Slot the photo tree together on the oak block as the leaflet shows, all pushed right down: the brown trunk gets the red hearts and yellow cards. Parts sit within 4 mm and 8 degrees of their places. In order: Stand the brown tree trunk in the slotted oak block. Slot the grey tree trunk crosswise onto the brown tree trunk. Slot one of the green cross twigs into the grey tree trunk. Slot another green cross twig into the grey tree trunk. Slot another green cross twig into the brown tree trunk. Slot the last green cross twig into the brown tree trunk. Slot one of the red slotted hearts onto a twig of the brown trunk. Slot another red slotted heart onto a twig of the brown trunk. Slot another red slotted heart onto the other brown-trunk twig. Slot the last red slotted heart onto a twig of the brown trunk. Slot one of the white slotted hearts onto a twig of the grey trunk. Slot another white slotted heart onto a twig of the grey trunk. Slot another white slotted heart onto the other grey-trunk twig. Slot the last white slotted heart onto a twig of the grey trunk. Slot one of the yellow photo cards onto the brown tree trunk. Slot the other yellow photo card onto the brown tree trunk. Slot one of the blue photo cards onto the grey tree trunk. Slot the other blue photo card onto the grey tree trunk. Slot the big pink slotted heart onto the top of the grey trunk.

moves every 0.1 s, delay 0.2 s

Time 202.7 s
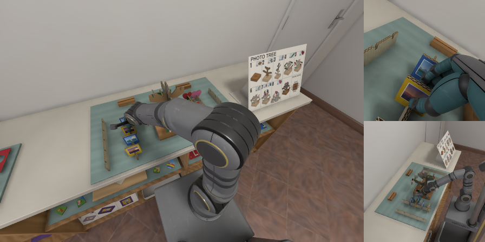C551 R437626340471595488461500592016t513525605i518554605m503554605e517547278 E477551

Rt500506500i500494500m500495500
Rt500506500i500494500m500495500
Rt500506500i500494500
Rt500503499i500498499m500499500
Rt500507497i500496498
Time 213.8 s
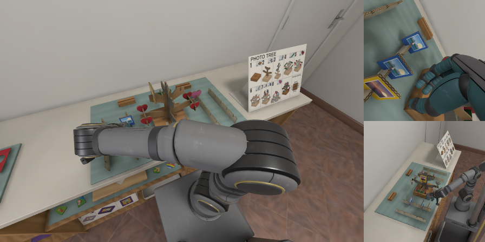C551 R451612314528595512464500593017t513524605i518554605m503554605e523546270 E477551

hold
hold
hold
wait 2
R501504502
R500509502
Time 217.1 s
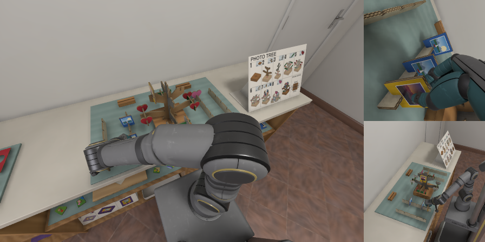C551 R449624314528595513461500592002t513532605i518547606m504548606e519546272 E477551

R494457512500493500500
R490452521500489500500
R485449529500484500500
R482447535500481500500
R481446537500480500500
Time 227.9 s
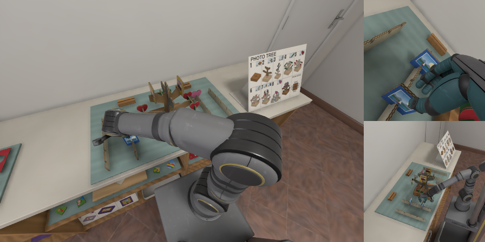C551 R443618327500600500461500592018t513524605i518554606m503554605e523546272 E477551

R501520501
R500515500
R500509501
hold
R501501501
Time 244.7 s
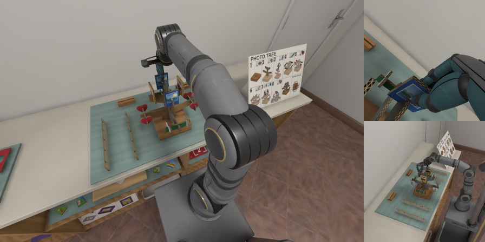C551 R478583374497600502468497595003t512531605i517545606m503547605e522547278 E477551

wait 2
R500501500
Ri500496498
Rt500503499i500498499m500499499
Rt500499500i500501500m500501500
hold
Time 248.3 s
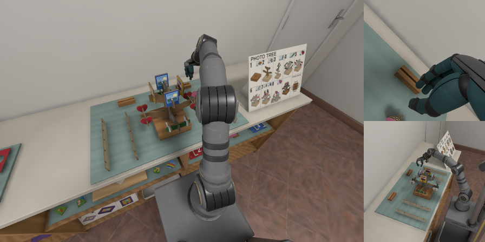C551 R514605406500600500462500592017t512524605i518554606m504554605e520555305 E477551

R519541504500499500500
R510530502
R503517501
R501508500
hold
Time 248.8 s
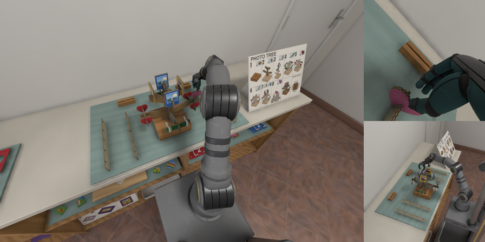C551 R522622408500600500460500592017t512524605i518554606m504554605e523558310 E477551

hold
hold
R499505501
R498511501500501500500
R498515501
R499515500
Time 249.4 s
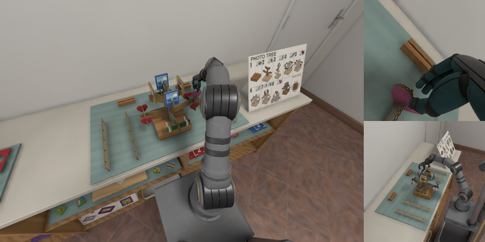C551 R521624408500600500461500592017t512524605i518554606m504554605e523558310 E477551

R500510500
hold
hold
Rt500504500i500495500m500498500
Rt500506500i500493500m500495500
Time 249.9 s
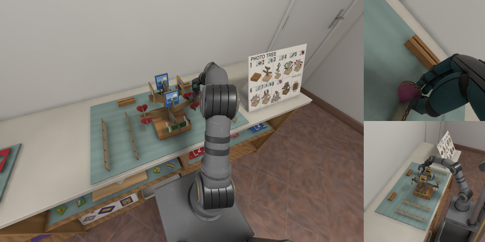C551 R521628408500600500461500592017t512524605i518554606m504554605e523559311 E477551

Rt500506500i500493499
Rt500506500i500493499m500495500
Rt500506500i500493500m500495500
Rt500502500i500496500m500495500
Rt500500499i500500499m500495500
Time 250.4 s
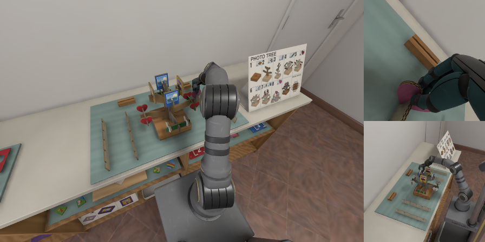C551 R521628408500600500461500592004t512531605i518546606m504548605e523559311 E477551

Rt501507497i500496498m500499499
Rt501510497
Rm500501499
Rt500507498
Ri499495498m500498499
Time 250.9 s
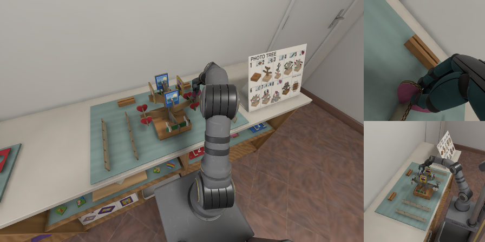C551 R521628408500600500461500592002t513532605i518546606m504548605e523559311 E477551

hold
hold
R500492500
R500482500
R500470499
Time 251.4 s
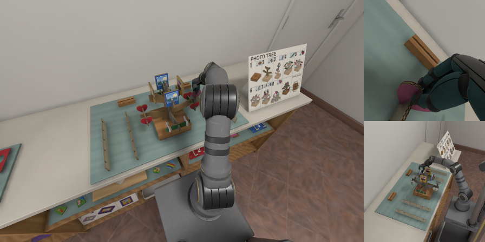C551 R521627408500600500461500592003t512531605i518545605m504547605e523559311 E477551

R499462497
R496456489
R493452480
R490448470
R487446464
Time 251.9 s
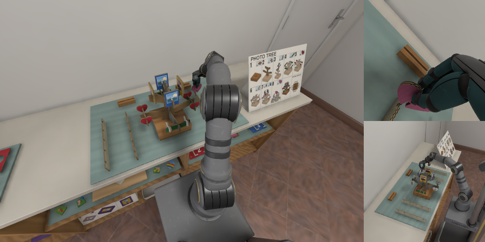C551 R520610404500600500461500592003t512531605i518545605m504547605e522555305 E477551

R485444461
R485445460
R484444460
R483444461
R480444463499499500500
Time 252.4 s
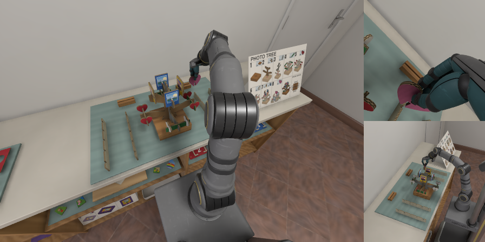C551 R514588389500600500461500592003t512531605i518545605m504547605e523548288 E477551

R475444466
R469445470
R464448472
R457461469
R453475465t502507498
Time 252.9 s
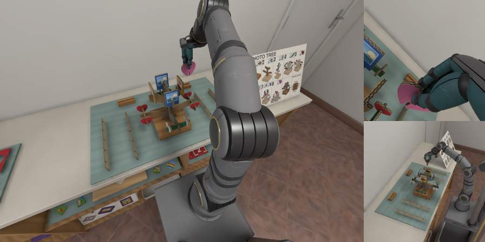C551 R503565374500600500461500592003t512531605i518545605m504547605e523547280 E477551

R454494465
R460507470
R474517481
R486519490
R496515497
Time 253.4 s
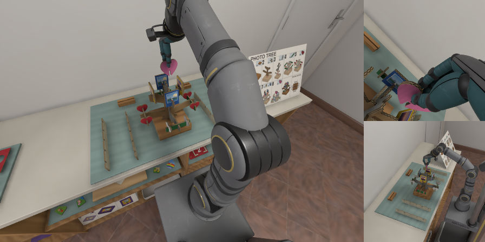C551 R484562361500600500461500592003t513531605i518545605m504547605e525546272 E477551

hold
hold
R500500501499500500500
hold
hold
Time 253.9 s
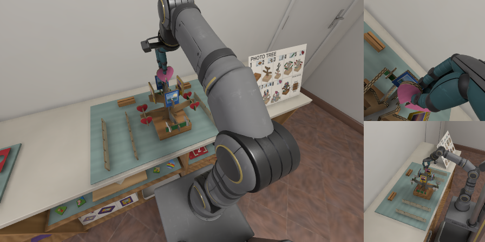C551 R484565360500600499460501592003t513531605i518545605m504547605e525546271 E477551

R500500501500500501500
R500502500503504502500
R500504498506507503500
R500505498506507502500
R501506499
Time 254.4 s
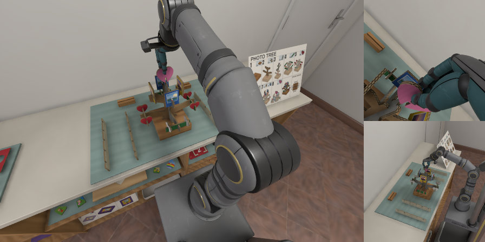C551 R483566360498600502464498593003t513531605i518545605m504547605e526546269 E477551

R500507501
R501508501
R500507501
R500507501
R500507501
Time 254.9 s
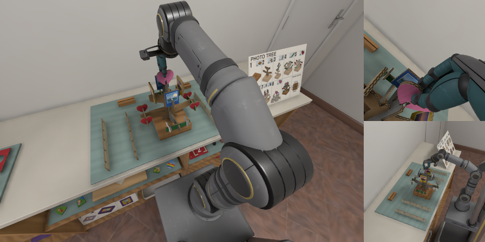C551 R483568360497600505467494594003t513531605i518545605m504547605e527547266 E477551

R500507500
R501507500
R501507501
R501507501
R500507501
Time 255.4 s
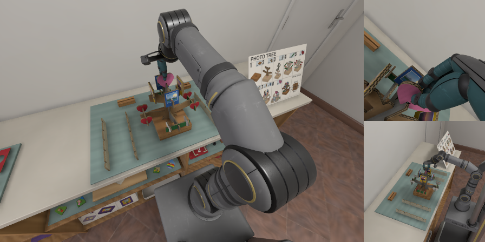C551 R483571360497600505467494594003t513531605i518545605m504547605e528547265 E477551

R500507501
R500507501
hold
hold
hold
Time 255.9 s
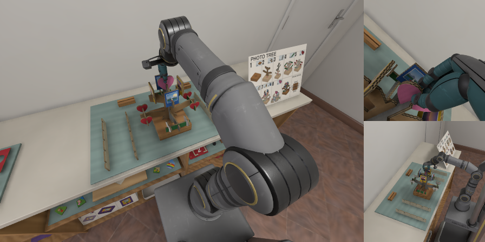C551 R483574360497600505467495594003t513531605i518545605m504547605e528547264 E477551

Rt501506499i499496499m500497499
Rt500503499i500498499m500499499
Rt500499500i500500499m500501500
Ri500501500
Rt500498500i500502500m500502500
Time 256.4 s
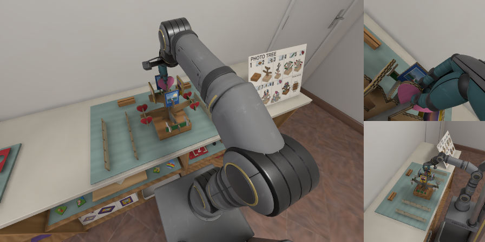C551 R483575360497600505467495594004t512530605i518546605m504547605e528547264 E477551

Rt500498500i500503500m500503500
Rt500497500i500503500m500504500
Rt500495500i500507500m500505500
hold
Ri500504500
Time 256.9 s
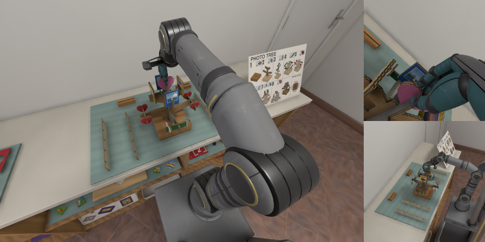C551 R483575360497600505467495594011t512527605i518550605m504552605e528547264 E477551

hold
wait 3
R500493501
R501484501t501498499i500502500m500502500
R502471499t501493499i500508500m500508500
R506462495t500487500i500513500m500513500
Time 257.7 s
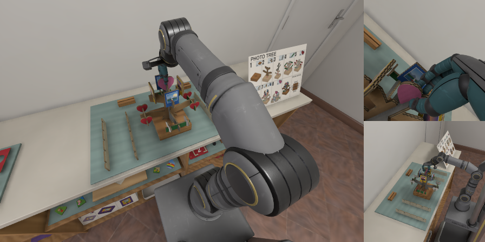C551 R483573360497600505467494594017t512524605i518554605m504554605e528547265 E477551

R515460486499501500500t500483500i500517500m500517500
R525464477498501499500t500484500i500515500m500515500
R533470469497500499500
R537473466497500498500
R537476466t500498500
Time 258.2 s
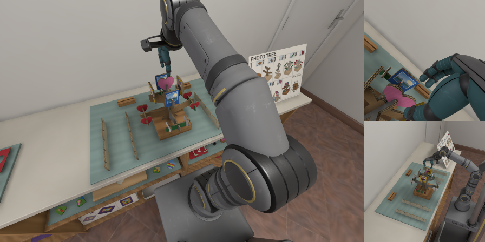C551 R489559354498600504468496595054t513506605i518573606m504573605e529547263 E477551

R534478468497500498500
R527483475
R519488483
R510493492
hold
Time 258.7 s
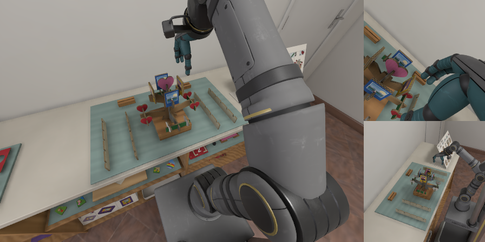C551 R503549341500600501467499595060t513503604i518575605m504575605e532549256 E477551

R501499500
hold
hold
hold
hold
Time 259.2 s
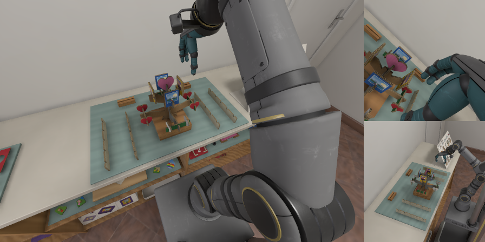C551 R505548339500600500467500595060t513503604i518575605m504575605e532549256 E477551

hold
hold
hold
hold
hold
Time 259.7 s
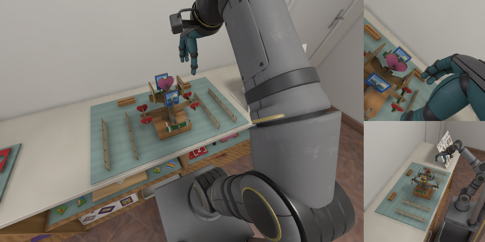C551 R505548339500600500467500595060t513503604i518575605m504575605e532549256 E477551

done
